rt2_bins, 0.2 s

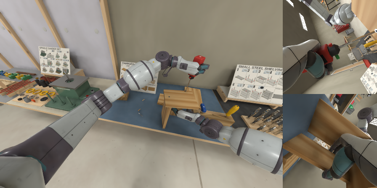R 745 -149 923, 97 24 0, -24 97 -2, 74, tips 21 8 154, 29 102 155, 6 103 154. L 787 -231 1202, 49 -87 -5, 86 49 -12, 0, tips 13 -56 141, 27 -38 131, 8 -43 97. Base. Head 13 41. Camera 203 18 1442, 74 17 -66, 22 -98 0

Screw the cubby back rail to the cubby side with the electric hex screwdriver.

0 128 128 128 128 128 128 127 128 128 128 128 128 128 128 128 128 129 128 127 128 128 128 255 128 128 128 128 128 128 128 128 128 128 128 128 128 128
